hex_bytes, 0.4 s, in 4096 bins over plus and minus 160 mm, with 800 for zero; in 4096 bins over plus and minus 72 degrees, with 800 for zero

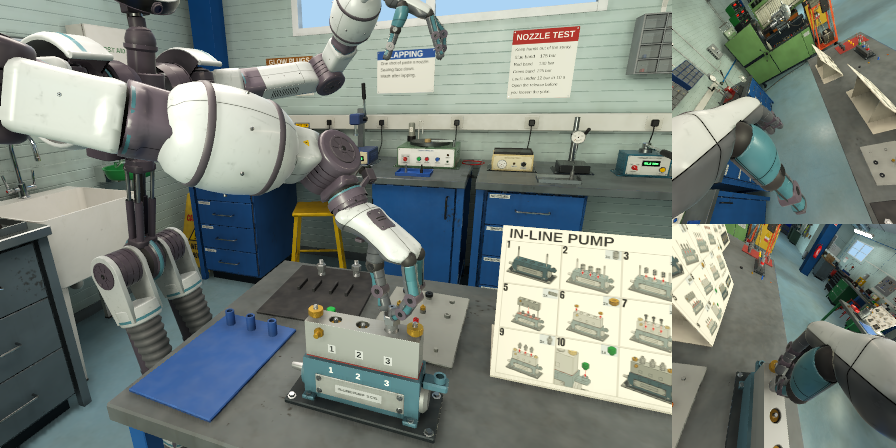R 83 331 578, 1 100 0, 70 -1 -72, 9, tips 21 43 154, 33 72 155, 9 72 154. L 216 -92 1193, -1 100 0, -99 -1 10, 119, tips 21 14 152, 30 -130 154, 6 -130 154. Base. Camera 540, -1 32 95, 100 3 0

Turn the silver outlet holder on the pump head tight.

7FE8017FC806804CF3E498068127FA800800800800800800800800800800800800000800800800800800800800800800800800800
